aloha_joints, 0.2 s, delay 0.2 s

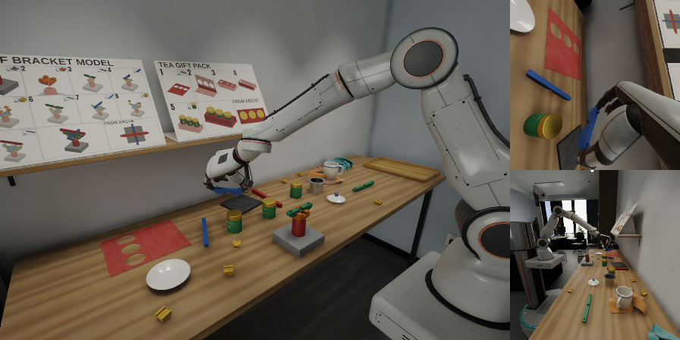R joints -26 24 99 -69 17 20, 743 246 158, 44 -40 -80, 69 73 2, 74, tips 21 1 176, 21 129 178, 9 64 89, -14 60 79, -31 59 72. Torso joints 478. Base. Camera -29 634 536, 78 -52 -34, -56 -83 -1
[-0.454, 0.423, 1.736, -1.196, 0.301, 0.347, 0.54, 0.021, 0.001, 0.176, 0.021, 0.129, 0.178, 0.009, 0.064, 0.089, -0.014, 0.060, 0.079, -0.031, 0.059, 0.072, 0.478, 0.000, 0.000, 0.000]

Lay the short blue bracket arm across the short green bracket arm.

[-0.528, 0.223, 1.943, -1.361, 0.605, 0.555, 0.43, 0.021, 0.019, 0.177, 0.022, 0.112, 0.179, 0.009, 0.064, 0.089, -0.015, 0.061, 0.079, -0.031, 0.059, 0.072, 0.478, 0.000, 0.000, 0.000]
